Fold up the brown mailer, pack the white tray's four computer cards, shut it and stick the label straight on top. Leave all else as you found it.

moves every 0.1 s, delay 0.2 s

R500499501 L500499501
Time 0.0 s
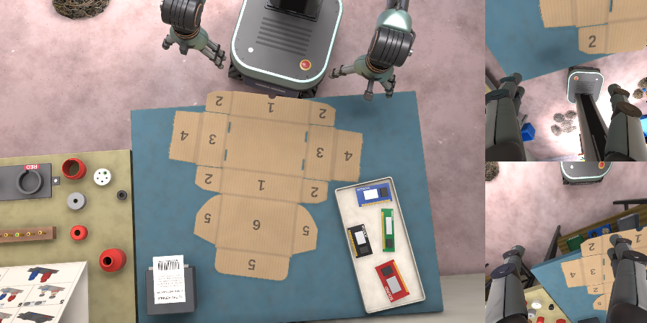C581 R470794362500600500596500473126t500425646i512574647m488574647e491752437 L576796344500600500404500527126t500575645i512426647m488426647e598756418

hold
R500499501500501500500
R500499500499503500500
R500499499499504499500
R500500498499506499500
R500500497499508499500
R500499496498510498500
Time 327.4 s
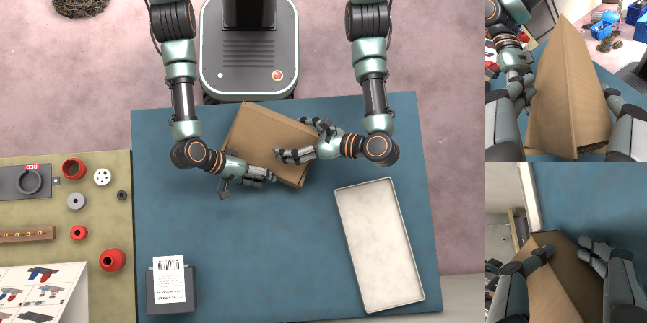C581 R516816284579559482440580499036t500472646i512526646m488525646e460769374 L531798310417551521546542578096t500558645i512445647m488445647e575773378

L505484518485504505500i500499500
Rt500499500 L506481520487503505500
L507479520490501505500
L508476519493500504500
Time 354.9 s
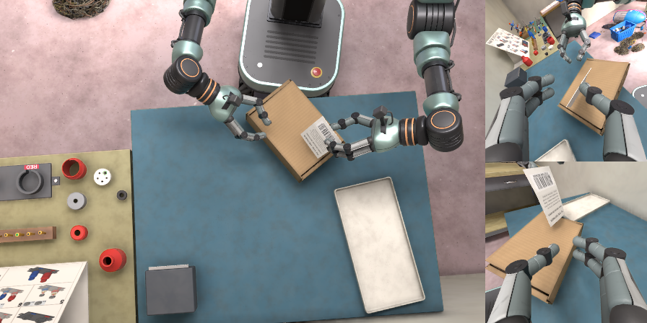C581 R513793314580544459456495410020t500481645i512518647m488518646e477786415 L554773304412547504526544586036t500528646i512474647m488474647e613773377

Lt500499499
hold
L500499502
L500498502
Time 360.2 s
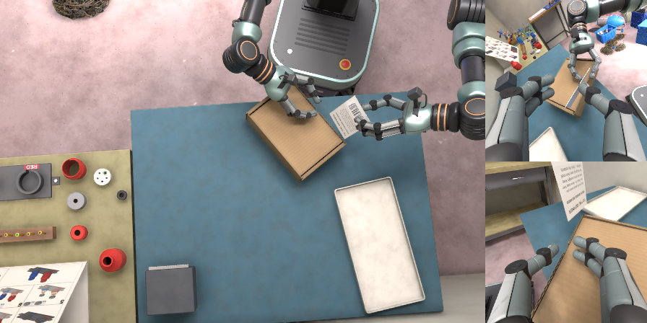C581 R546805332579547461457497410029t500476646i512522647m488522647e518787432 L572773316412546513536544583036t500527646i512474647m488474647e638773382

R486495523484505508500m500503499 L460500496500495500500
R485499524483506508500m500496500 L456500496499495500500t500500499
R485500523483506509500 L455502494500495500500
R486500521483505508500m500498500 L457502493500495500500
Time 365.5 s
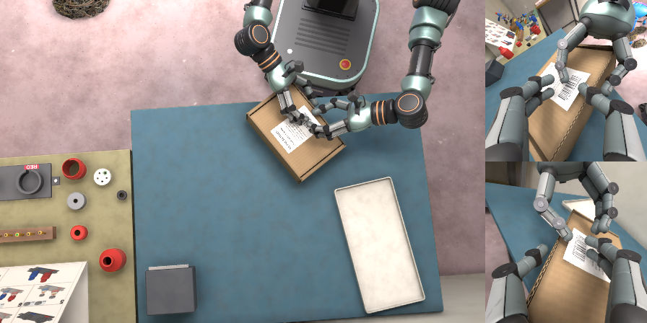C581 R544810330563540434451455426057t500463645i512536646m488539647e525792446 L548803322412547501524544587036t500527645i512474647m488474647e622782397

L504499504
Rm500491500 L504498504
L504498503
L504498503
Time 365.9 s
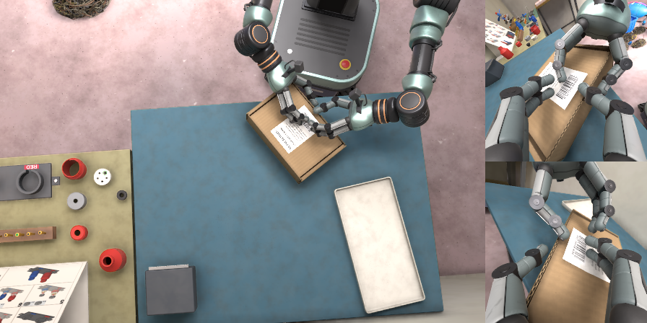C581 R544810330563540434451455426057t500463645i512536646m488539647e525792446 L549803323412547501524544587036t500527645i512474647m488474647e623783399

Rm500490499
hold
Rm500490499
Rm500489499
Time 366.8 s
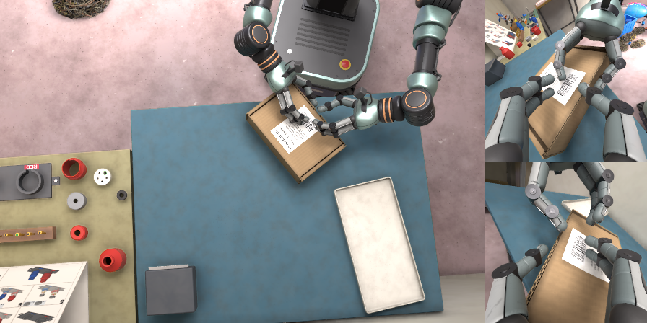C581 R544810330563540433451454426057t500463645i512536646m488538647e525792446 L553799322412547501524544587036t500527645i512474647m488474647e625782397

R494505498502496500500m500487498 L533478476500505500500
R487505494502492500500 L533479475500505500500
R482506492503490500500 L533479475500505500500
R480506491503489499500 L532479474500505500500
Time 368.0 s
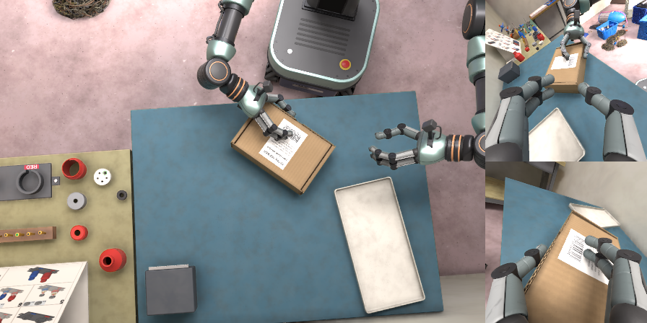C581 R529810319583540460480454414056t500462645i512536646m488535646e505776417 L581780301413547513536544582036t500527645i512474647m488474647e641763372

R490506493503493500500
Rt500501500m500494500
hold
L500499501
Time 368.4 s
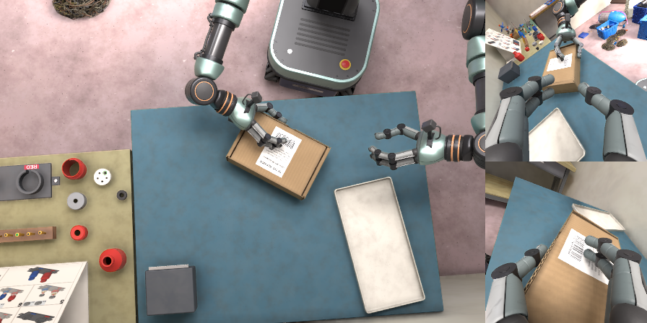C581 R526810315586539468488454412056t500463645i512536646m488535646e501764406 L581781301413547513536544582036t500527645i512474647m488474647e641763372

Rt500502500i500499500m500493500
R500500505t500509500i500491500m500489500
R502491508503501501500t500512500i500488500m500487500
R503482510505505500500t500499500i500488500
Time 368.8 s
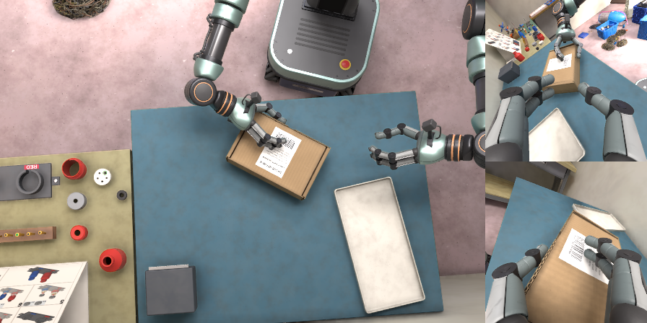C581 R526809316586540468488455411050t500467646i512532647m488535647e501765407 L581781301413547513536544583036t500527645i512474647m488474647e641763372

R502475510507511500500i500488500m500486499
R499478505508515500500t500507498i500497499m500496498
R496487497508516499500t500519495i500493497m500493497
R493498488508515499500t500503500i500497500m500497500
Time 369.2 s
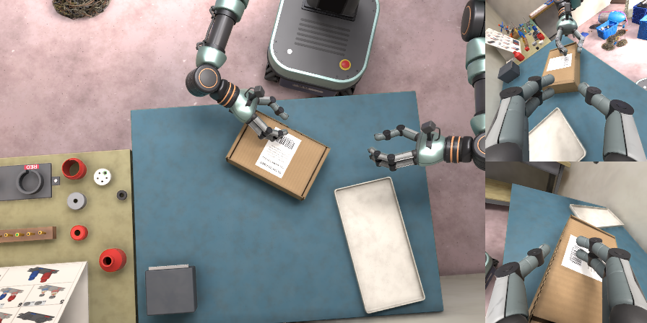C581 R526802318581544461477462410036t500467645i512521646m488521646e503776418 L581781301413547513536544582036t500527645i512474647m488474647e642763372

R492507482507512499500t500502501
R493513484505508500500t500500503
R497516493t500503501
R499513500t500504500
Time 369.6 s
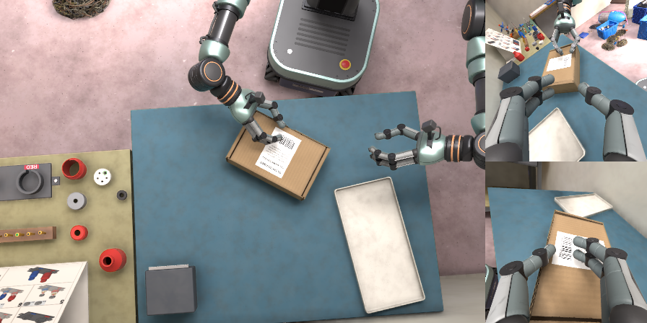C581 R523804312574548452461472412025t500476645i512518646m488518646e504775416 L581781301413547513536544583036t500527645i512474647m488474647e642763372

R500509503t500506498i500495499m500495499
R499503502t500511496i500489497m500490497
R498495501t500510496
R505492498t500497502i500504501m500501500
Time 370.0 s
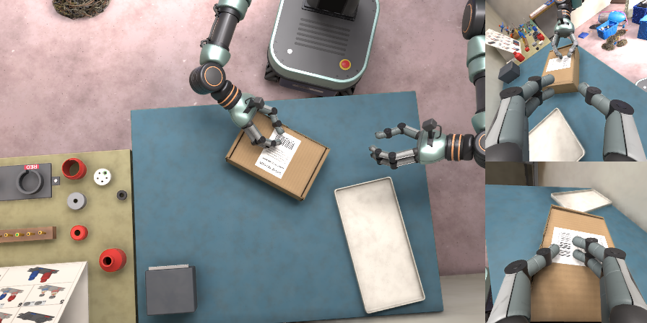C581 R523806311573548451460471413010t500487643i512512645m488516646e504774416 L582781301413547513536544582036t500527645i512474647m488474647e642763372

R516492494
R519499494m500507502
R511508497
R503511500
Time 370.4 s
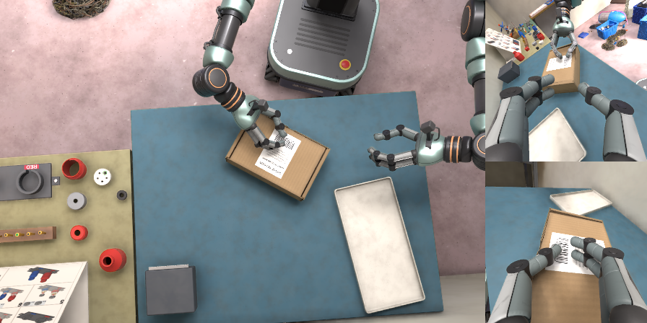C581 R527805309573548451460472413017t500482645i512516646m488517646e507774414 L581781301413547513536544582036t500527645i512474647m488474647e641763372

R499508501t500499500
R499503501
R499495501
R505491498t500497501
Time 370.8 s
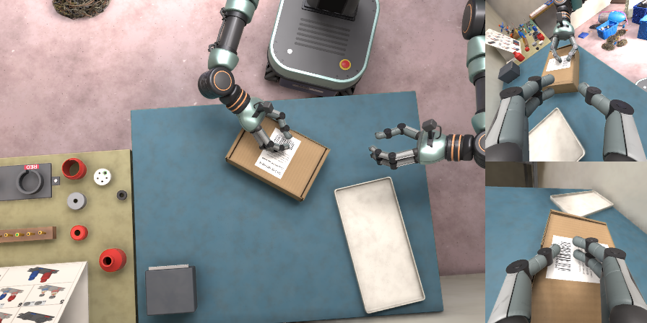C581 R528806309573548451460471413018t500483645i512518646m488518646e507774414 L582781301413547513536544582036t500527645i512474647m488474647e641763372

R516492493
R518499493t500499500
R511508497
R502511500t500501500
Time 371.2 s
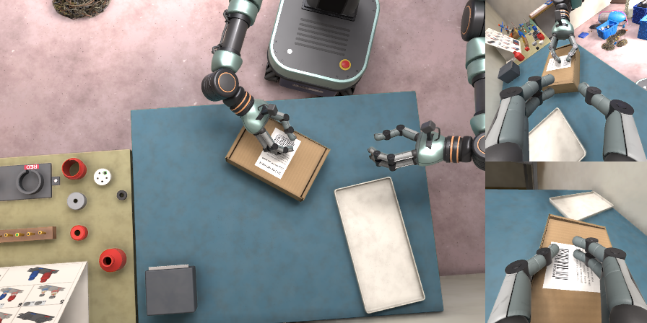C581 R533805306573548451460472413021t500480646i512518646m488518646e510773412 L581781301413547513536544583036t500527645i512474647m488474647e641763372

R499508501
R498503501
R498495501t500499501m500499500
R495491493501503500500t500498501
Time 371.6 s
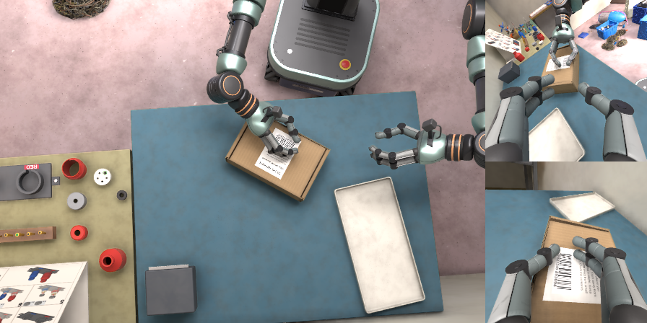C581 R534806306573548451460472413019t500482645i512518646m488519647e510773411 L582780301413547513536544582036t500527645i512474647m488474647e641763372

R490490481501506499500
R486493473502508499500
R485495471502508499500
R489501478502507499500
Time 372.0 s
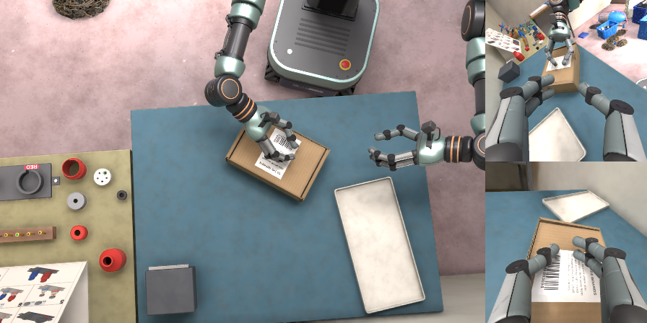C581 R529804297570548447453475415020t500481646i512518646m488518646e509768407 L581781301413547513536544582036t500527645i512474647m488474647e641763372

R495508490
R499511499
R500506502
R500501503
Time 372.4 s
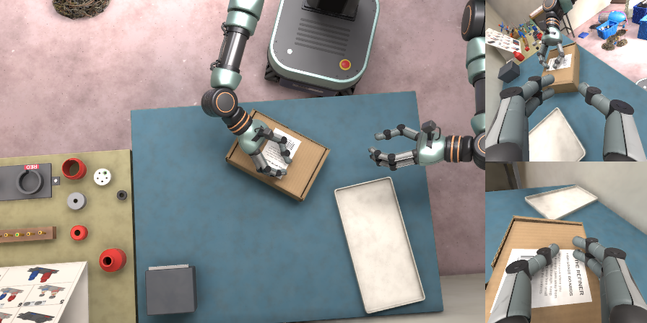C581 R527806292568548444449475418019t500481646i512518646m488517646e507760400 L581781301413547513536544582036t500527645i512474647m488474647e642763372

R500493503m500501501
R493490506
R482492512
R481500514
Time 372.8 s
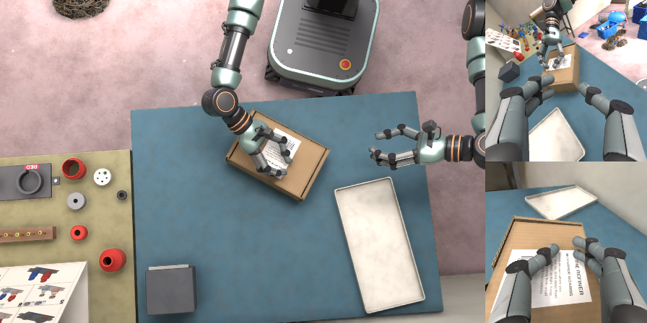C581 R525804293567549444449476417020t500481646i512518646m488518647e507762402 L581781301413547513536544583036t500527645i512474647m488474647e641763372

R490508509
R498510503
R501507500
R502501501
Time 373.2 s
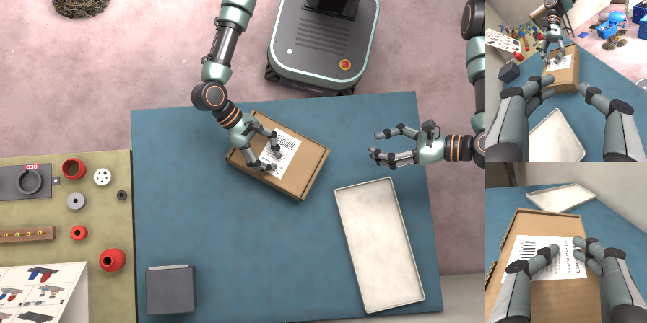C581 R521806296568548444449475418020t500481646i512518646m488517646e504763404 L581780301413547513536544582036t500527645i512474647m488474647e642763372

R501494502
R494490505
R484491510
R482500513
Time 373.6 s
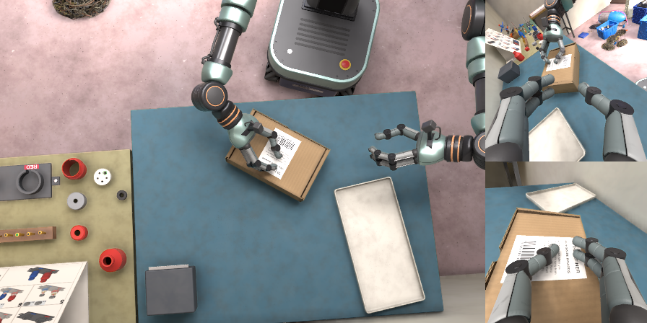C581 R520804296567548444449476417020t500481646i512518646m488518647e504764404 L581781301413547513536544583036t500527645i512474647m488474647e641763372

R490509509
R498510503
R501507500
R501502501
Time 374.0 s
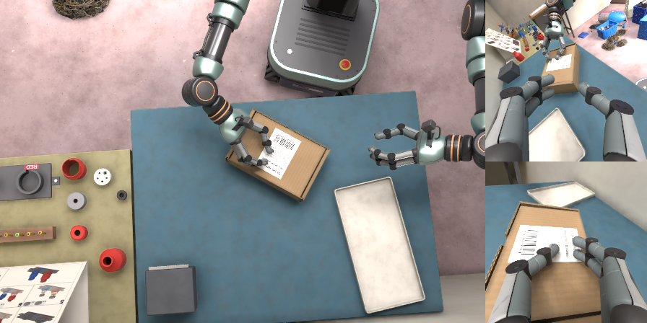C581 R515805299568548444449475418020t500481646i512518646m488518646e501764406 L581780301413547513536544582036t500527645i512474647m488474647e642763372

R501494502
R501490502
hold
hold
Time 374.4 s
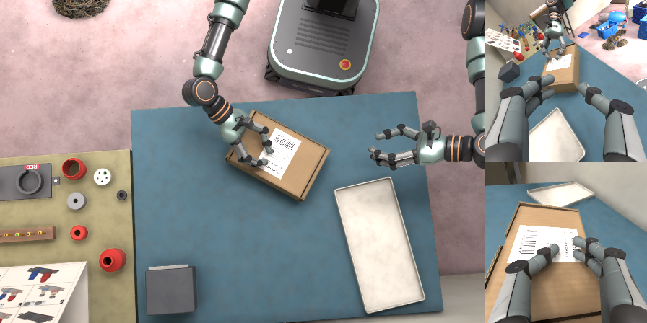C581 R515804298567548444449476417020t500481646i512518646m488518647e501765407 L581781301413547513536543583036t500527645i512474647m488474647e641763372

hold
hold
hold
R499486502t500496500i500505501m500504500 Lt500505500i500494500m500495500
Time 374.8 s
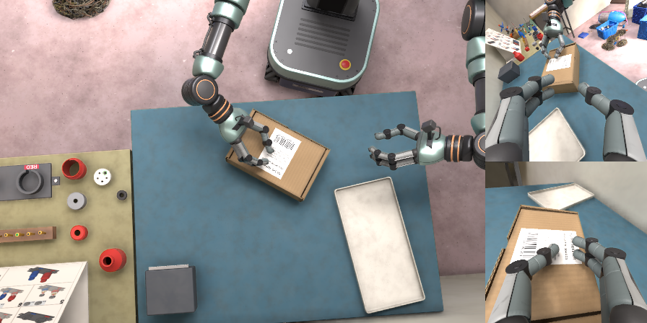C581 R515803299567548444449476417020t500481646i512518646m488518647e501765407 L581781301413547513536544582036t500527645i512474647m488474647e642763372

R498475505t500487500i500514501m500513500 Lt500512500i500488500m500488500
R492472515t500481500i500520500m500519500
R487478525
R483482531i500509499
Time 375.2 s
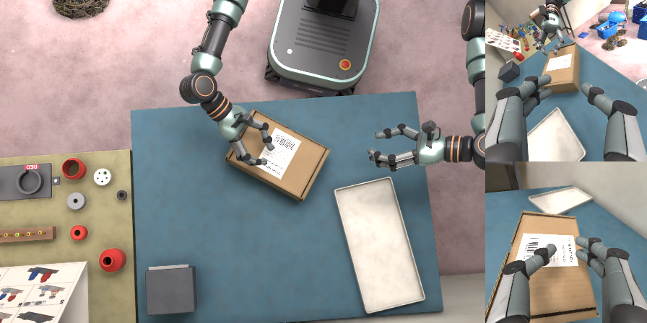C581 R514796301567549444449476417042t500470646i512529647m488529647e500768409 L581781301413547513536544583054t500536645i512465647m488465647e642763372

R481484534
R480485535
R481486534
R481486534
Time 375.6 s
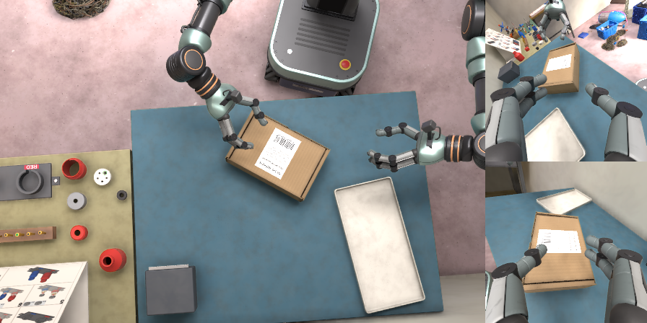C581 R505789316567549444449476418059t500461646i512538646m488537647e494774421 L581781301413547513536544583059t500539645i512463647m488462646e642763372

R481486533
R480486534
R482486532
R489491521
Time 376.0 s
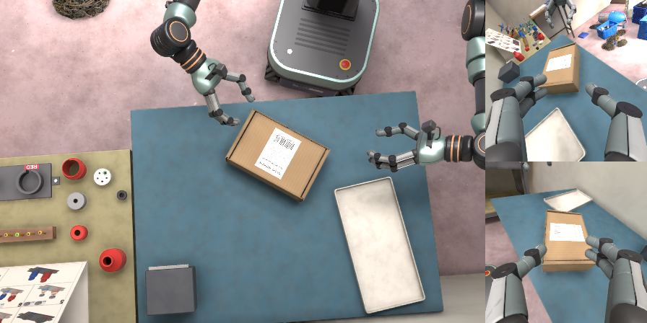C581 R498784327567549444449476418059t500461646i512538646m488538647e484775433 L581781301413547513536544583059t500539645i512463647m488462646e642763372

R497496508
hold
hold
R501499501
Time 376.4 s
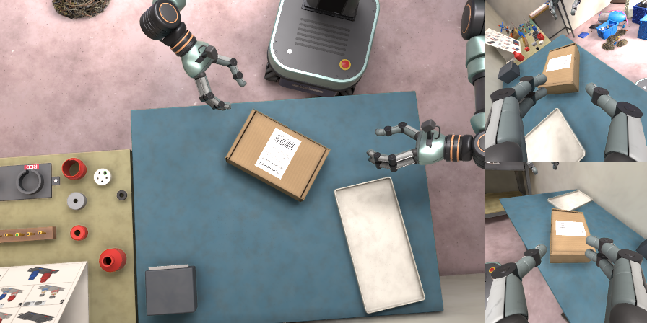C581 R495782332567548444449476417059t500461646i512538646m488538647e479775438 L581781301413547513536544583059t500539645i512463647m488462646e641763372

hold
hold
hold
hold
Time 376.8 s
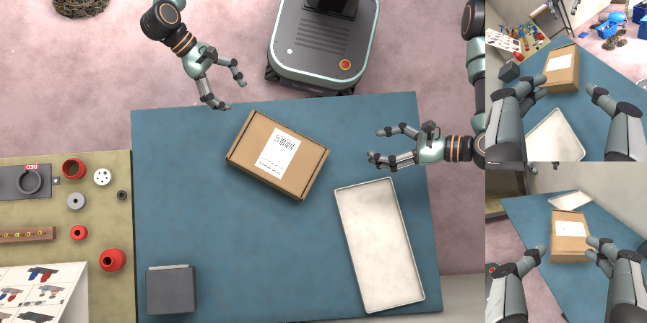C581 R495782332568548444449476417059t500461646i512538646m488538647e479775438 L581781301413547513536544582059t500539645i512463647m488462646e641763372

hold
hold
hold
hold
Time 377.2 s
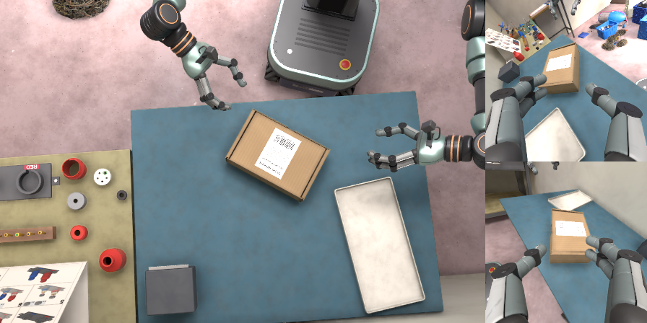C581 R495782332567548444449476417059t500461646i512538646m488538647e479775438 L581781301413547513536544583059t500539645i512463647m488462646e641763372

hold
hold
hold
hold
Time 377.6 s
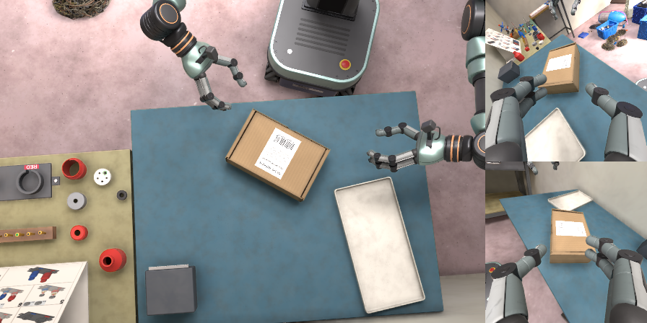C581 R495782332567548444449476417059t500461646i512538646m488538647e479775438 L581781301413547513536544583059t500539645i512463647m488462646e641763372

done
